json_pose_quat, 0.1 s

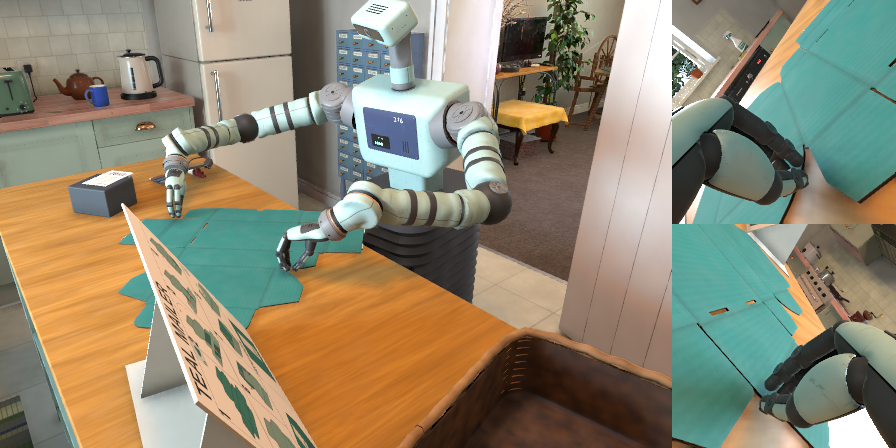R 677 -245 18, 22 22 -95, 65 69 31, 4, tips 13 31 105, 18 47 106, 4 48 105. L 660 176 18, 19 -22 -96, -61 73 -29, 3, tips 13 -32 104, 17 -47 106, 4 -47 105. Base. Camera 1246 878 522, -65 -64 -41, -70 72 -1
{"right": {"position": [0.677, -0.245, 0.018], "rotation": [0.061, 0.367, 0.917, 0.146], "gripper": 0.004, "thumb": [0.013, 0.031, 0.105], "index": [0.018, 0.047, 0.106], "middle": [0.004, 0.048, 0.105]}, "left": {"position": [0.660, 0.176, 0.018], "rotation": [0.052, -0.338, 0.929, -0.140], "gripper": 0.003, "thumb": [0.013, -0.032, 0.104], "index": [0.017, -0.047, 0.106], "middle": [0.004, -0.047, 0.105]}, "base": [0.000, 0.000, 0.000]}

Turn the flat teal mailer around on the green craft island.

{"right": {"position": [0.678, -0.240, 0.015], "thumb": [0.012, 0.031, 0.105], "index": [0.017, 0.048, 0.105], "middle": [0.004, 0.047, 0.105]}, "left": {"position": [0.663, 0.165, 0.015], "rotation": [0.052, -0.342, 0.928, -0.139], "gripper": 0.002, "middle": [0.004, -0.047, 0.106]}}
